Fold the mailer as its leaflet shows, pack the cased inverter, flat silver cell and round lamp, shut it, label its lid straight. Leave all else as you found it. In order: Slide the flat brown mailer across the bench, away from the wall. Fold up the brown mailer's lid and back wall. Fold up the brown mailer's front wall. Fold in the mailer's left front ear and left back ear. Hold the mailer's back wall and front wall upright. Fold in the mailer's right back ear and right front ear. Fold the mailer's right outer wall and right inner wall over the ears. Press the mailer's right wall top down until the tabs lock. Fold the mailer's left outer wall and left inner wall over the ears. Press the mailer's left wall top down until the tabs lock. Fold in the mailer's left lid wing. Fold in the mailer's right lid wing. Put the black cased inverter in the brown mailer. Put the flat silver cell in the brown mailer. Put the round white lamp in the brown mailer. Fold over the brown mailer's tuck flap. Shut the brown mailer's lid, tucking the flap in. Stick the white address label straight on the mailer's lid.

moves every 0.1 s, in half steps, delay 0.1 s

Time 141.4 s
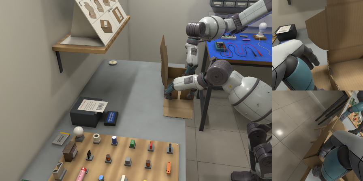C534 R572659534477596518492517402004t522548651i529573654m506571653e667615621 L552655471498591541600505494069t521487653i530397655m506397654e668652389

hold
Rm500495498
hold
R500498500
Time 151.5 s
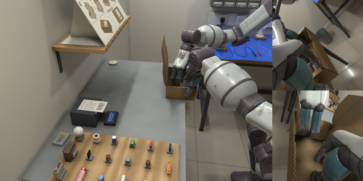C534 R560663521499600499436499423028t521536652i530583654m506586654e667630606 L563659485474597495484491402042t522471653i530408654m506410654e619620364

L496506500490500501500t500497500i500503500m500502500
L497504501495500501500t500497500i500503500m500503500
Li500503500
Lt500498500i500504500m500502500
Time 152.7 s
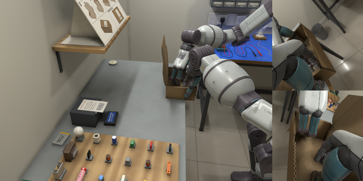C534 R560663521499600499436499423028t521536652i530583654m506586654e667630606 L563660484473596488484483403027t522464652i530415654m506417654e616620366

R502522504 Lm500502500
R502502504 Lt500497499
R503474502504498500500t500499501i500499500m500497500 Lt500496499i500505499m500503499
R503432495510494503500t501511498i500492498m500494499 Lt500495499i500505499m500503499
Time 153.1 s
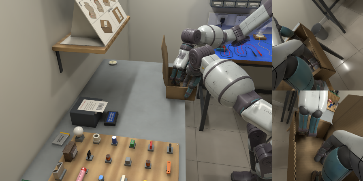C534 R560663521500600499436499423031t521534652i530584654m506586654e666630606 L563660484473596488484483403025t522463652i530416655m506418654e616620366

R501404487516490508500t502523494i500485496m500491498 Lt500494499
R498410476525484513500t500497501i500503501m499501501 Lt500492499i500505499
R489430465526480511500t499493502i500504502m499501501 L501504498
R469442455514476499500t499492504i500503503m500499502 Lt500495499m500502500
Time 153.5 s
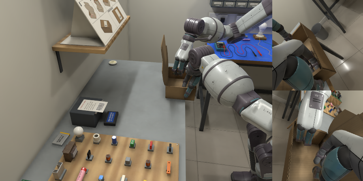C534 R560647519494599510441504419009t523547650i530574652m506579653e658625607 L562660484473596488484483403023t522462653i530417654m506420654e616620366

R454450449502476485500 Lt500497499i500503499
R451464442496474476500t500504500i500495500m500495500e397482438 Lt500499500i500502500m500501500
R461478434497472475500t500506500i500494500m500495500 Li500501500
R480492429501470482500t500506500i500494500m500495500
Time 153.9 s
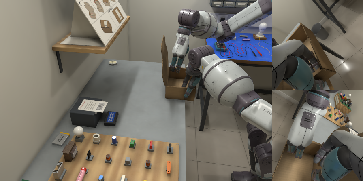C534 R553636509498599514456512411018t522539653i530577655m506578655e638621598 L562660484473596488484483403024t522463653i530418654m506420654e616620366

R494500452503478490500t500504500i500494500m500495500 Lt500499500
Rt500504500i500493500m500495500
Rt500504500i500494500m500495500 Lt500500499i499500500
Rt500504500i500494500m500495500 Lm500499500
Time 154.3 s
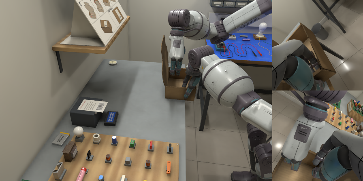C534 R551635499504599516472516406006t522545653i530570655m506572655e626618589 L562660484473596488484483403025t522464653i530418655m506420654e616620366

Rt500504500i500496499m500495500
Rt500504498i500495498m500498499
R499500497t501516494i500488495m500495497 L500500500t501496500i500501500m500501500
R500500488501496498500t502523491i499484493m500493496 L500500500
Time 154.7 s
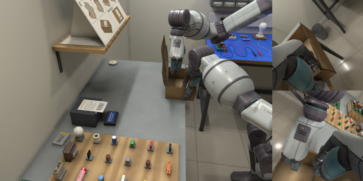C534 R551635499504599515471516406000t522549653i530565655m506566655e627619590 L562660484473596488484483403027t522465653i529417655m506419654e616620366

R498504473504490498500t501514495i499490496m500496498 Lt500496500
R495516446507484497500t501505499i499495498m500501501
R495530424508480498500t501499500i501498500m500503502 Li500502499
R496526437505486499500t501499500i501498500 Lm500502499
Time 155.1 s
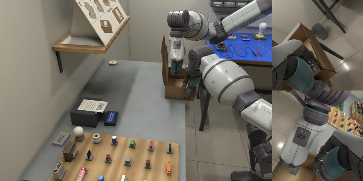C534 R550636494504598518477518404000t520552652i529564654m506563652e623618585 L562660484473596488484483403026t522464653i529417655m506419654e616620366

R499514471 Lm500502500
R501502498i500498499 Lt500498499
Lt500499499i501501500m500501500
Lt500499500
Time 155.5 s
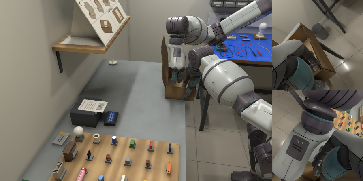C534 R550639486504598521484521404000t521549652i531564655m506565654e619618579 L562660484473596488484483403024t522464653i529418654m506420655e616620366

hold
R499502497 Lt500497500i500501500
R498504499 Lt500498500
hold
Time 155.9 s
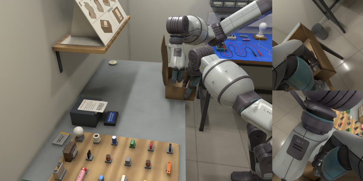C534 R550639486504598521483521404000t521550652i531564655m506565654e619618579 L562660484473596488484483403025t522464653i530417654m506420655e616620366

Lt500499500
Ri499498499
Rt501502500
R500504500t501503500 Lt500499499
R497518501
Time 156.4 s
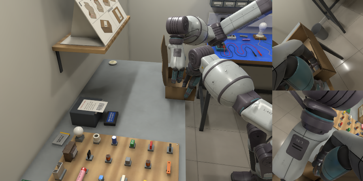C534 R550640486504598521483521404000t521550653i530564654m506565654e619618579 L562660484473596488484483403025t522464654i530418654m506420655e616620366

R497528501
R499530502i500497499 Lt500499500
R501526503 Lt500498500
R501526503t501501499 Lt500497500
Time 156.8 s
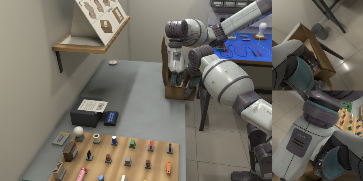C534 R549645486504598521483521404000t521550653i530565655m506565654e620620579 L562660484473596488484483403026t521465653i530418654m506420654e616620366

R501522503 Lt501493499i500503500m500502500
R501518503i500499500 L499502495t501486497i500507499m500504499
L498502492t502480494i499512497m500506498
L496502491t503478493i499514496m500508497
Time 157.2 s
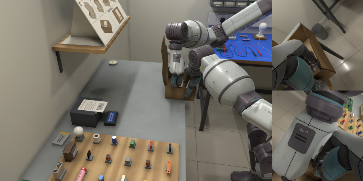C534 R549647487503598520483520404000t520548653i530562654m506562652e622621579 L562660483473596488484483403022t521462653i530418655m506420655e617620365

Rt501503499i500501500m500504502 L496502491t503476491i500516495m500510496
L496502491t504474490i500517494m500511496
L496502491t504473490i500518494
Lm501511496
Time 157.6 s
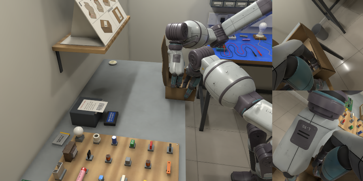C534 R549647487503598520483520404000t520549653i530563654m506561651e622621579 L562660482474596489484484403020t521460652i530419654m505420654e617619364

L498500496
hold
hold
hold
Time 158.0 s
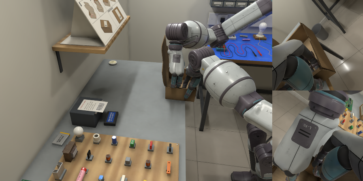C534 R549647487503598520483520404000t520549652i530564654m506561651e622621579 L562660482474596489484484403020t521460652i530420654m506420654e617619364

Lt504476491i499516495
R500502500 Lt503481494i499512497m500509497
R500496500t501503500 Lt503482494i500511497m500508497
R500490500i500498500 Li500511497
R501484498t501503500 Lt503479493i500513496m500508497
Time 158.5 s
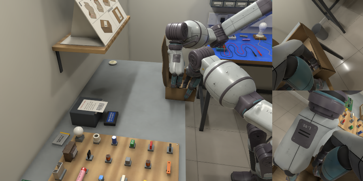C534 R549647487503598520483521404000t520549653i530564654m506564653e621620579 L562660481473596488484484403019t522460652i530420654m506421654e617619364

R501482498 L500500500t502483495i500511497m500506498
R498482499 Lt502482495i500511497m500507498
R498490499 Li500512497
R500496500
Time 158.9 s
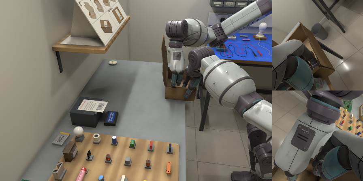C534 R549643487504598521483521404000t520550653i530564655m506566654e620619579 L562660481473596488484483403014t522457652i530422654m506423654e617619364

Lt502485495i499512497m501507498
hold
hold
R500502500 Lt502488496i500510497m500506498
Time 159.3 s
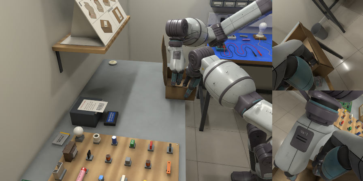C534 R549643487504598521483521404000t520550653i530564655m506566654e620619579 L562660481473596488484483403005t522452651i530426654m506427653e617619364

R500510500
R500520500 Lt501487496
R500524500
R500524500
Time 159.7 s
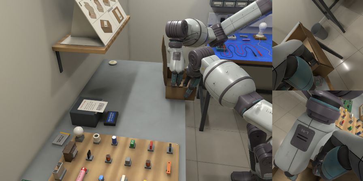C534 R549645487504598521483521404000t520550653i530564655m506566654e621620579 L562660481473596488484483403005t522452651i530426654m506427653e617619364

R500528500
R501534503 Lt501486495i499511496m500507498
R501540503
R501544503t501504498i500503500 Lt502484494i499512496
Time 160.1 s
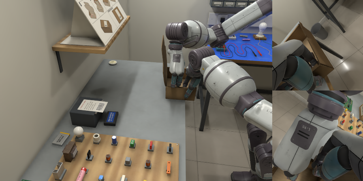C534 R549647486503598520483520403000t520547654i530560654m506561651e622621579 L562660481473596488484483403005t522452651i530426654m506427654e617619364

R501540503 Li500512496m501507497
R502540504 Lt503481493i500514495m501508496
Ri501506503 Lt503478491i500515494m501509495
R501538505t501505499i501507503 Lt504477491i500516494m500510495
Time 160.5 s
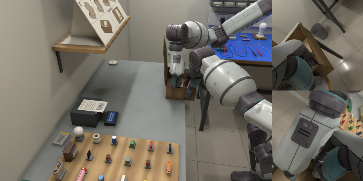C534 R549648486502598519483519403000t519545653i530557651m507557648e622621579 L562660481473596488484483403005t522452651i529427654m506427654e617619364

Li500517494
hold
R501534505t501505498i501508502
R501512505i501509503
R501488505
R501466503
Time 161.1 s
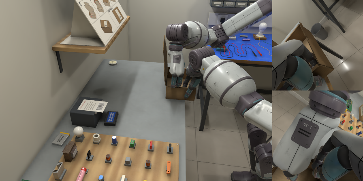C534 R549648486502598520483520403000t519545653i530558652m507558649e622621579 L562660481473596488484483403004t522452651i530427654m505428654e617619364

R497450501 L495500501
R479458504t502512496i500493497m500498499 L477500503t502479492i499514495m501508497
R458484507500502500500t503522492i499485494m500493497 L459502506500498500500t502485495i499510496m501506498
R444502511501504498500t504526489i499482492m501492496 L444502508
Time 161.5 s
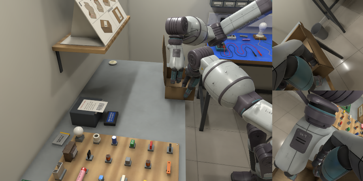C534 R548640487503598520483521404000t520550651i531564654m506565654e618618579 L560660482473596488484483403004t522452652i530427654m505428654e616619365

R442504511501504498500t503518493i498488495m500495498 L441504509t502482493i500512495m501508496
R444502511500504500500t502509496i496495497m500498499 L443500510500498500500t503479492i500514495m501509496
R450502509t500499500i495504501m499500500 L451502508500496500500t503476490i500516493m501510495
R471502506t501492502i498505502m500502501 L469500505i499516494
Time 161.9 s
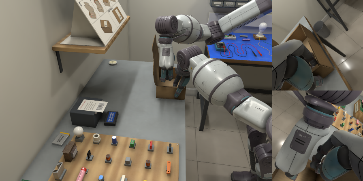C534 R536640489505598521481521404000t519557649i533560653m505564653e613614576 L549660483474596488485484402004t522453652i530427654m506428654e611618370

R489502503t501492502i500504502m500502501 L489502503t502478491i499515494m500509496
L500502500499500502500t502483494i499512496m500508497
Lt501484494i500511496m500507497
Rt502509497i500493497m500497498
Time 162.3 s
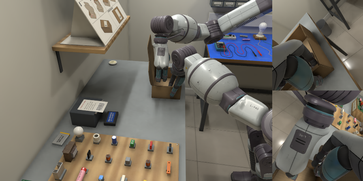C534 R532640490504598520480521404000t519550651i532565655m505566654e612613575 L545660484474596487486483402004t522453652i530427654m506428654e609618371

Rt503521492i499486493m501493496
Rt504526489i498483492m501491496
Rt503517493i498489495m501495498 L502502501
Rt502507498i497496499m500497500 L504504500
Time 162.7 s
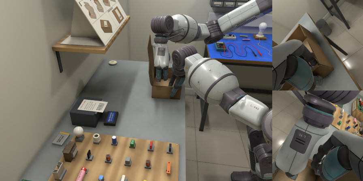C534 R532640490504598520480521404000t519556649i534560652m506564653e612613575 L545660484473596487487483402004t522453652i530427654m506428654e609618371

Rt501497501i496504502m500499500
Rt500491503i498506503m500501501 L503504499
Rm500502500 Lt502481493i499513495m500508496
Rt501493502i501504501 Lt502483494m500508497
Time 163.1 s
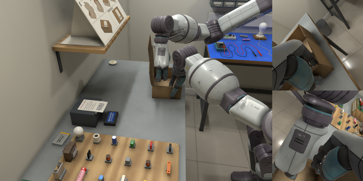C534 R532640490504598520480521404000t518555649i532562654m505566654e612613575 L545660484473596487487483402004t522453652i530427654m506428654e609618371

Lt501487496i500509497m500506498
Rt501505498i500496498m500498499 Lt500496499i500503500m500502500
Rt503517494i498489495m500494497 Lt500500499i501499500m500499500
Rt504527489i497482492m501491496 Lt500500499i500499500
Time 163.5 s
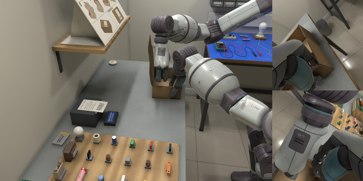C534 R532640490504598520480521404000t519550651i533564654m505567654e612613575 L545660484473596487487483402005t522453652i530427654m506428654e609618371

Rt504520492i498486494m501493497 Lt500500499m501499500
Rt503510496i497493497m501496499 Lt500501500i500499500m501498500
Rt501499500i496503501m500498499 Lt500503501i500497500m500496500
Rt500492503i497507503m500501501 Lt500509501i500491500m500491500
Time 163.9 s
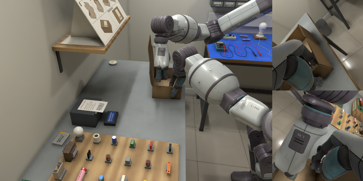C534 R532640490504598520480521404000t520560648i535556652m505565654e612613575 L545660484473596487487483402009t522455651i530425654m506426654e609618371

Rt500490503i499506503m500501501 Lt500511501i500489500m500491500
Rm500501501 Li500493500m500494500
Rt501491502i501505502 Li500499500
Ri502505502
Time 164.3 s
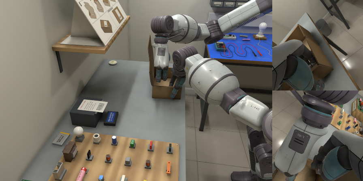C534 R532640490504598520480521404000t517557649i532560654m505567655e612613575 L545660484473596487487483402028t522465653i530415654m506417654e609618371

L500494500
Rt502510497i499493497m500496498 L504472500
Rt503522492i498485493m501492496 L508450498
Rt504526490i497483491m501491495 L510436499t500501500
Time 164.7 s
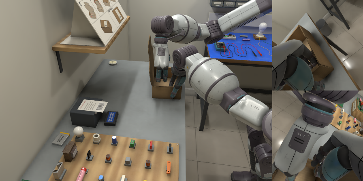C534 R532640490504598520480521404000t519551650i533564655m505566655e612613575 L545658484473596487486483402029t522466653i530417654m506417654e609618371

R502498501t504521491i497486493m501493496 L511432493t500504500i500498500m500497500
R510492503t503507496i496498498m500498498 L517426468501498498500t500507500i500494500m500494500
R516484505t501488502i498512503m500506500 L523422439502496497500t500508500i500492500m500492500
R516486505499500502500t500478504i499519504m500510501 L523420423505492496500
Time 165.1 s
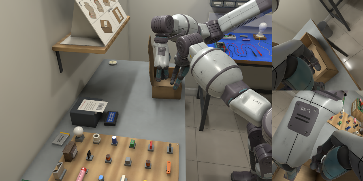C534 R533639490504598520480521404000t519561647i535555651m505566654e612613576 L548644481473596487487483402035t521469653i530415654m506414654e607613368

R512494507499498502500t500478505i501518504m500510502 L519422418507486492500
R510504518498496503500i501515503m500506501 L510430415513478487500
R512512531497492505500i500506501 L498438415518470483500
R521528557495486511500t501499501i499502500m501500500 L485454421521464480500
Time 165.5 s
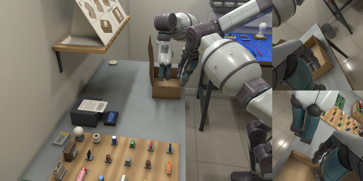C534 R536638492502598520481520404015t519540651i534575655m505576655e614614579 L552628465479597491496490401046t521475653i530408654m506409654e613604352

R528538578494484513500i498499500 L474468431524458480500
R525538571495486511500i498499500 L464484440523454477500
R513526548495490509500t501501501i498499500 L454492449522452476500
R503520523497494505500 L439504454515454476500
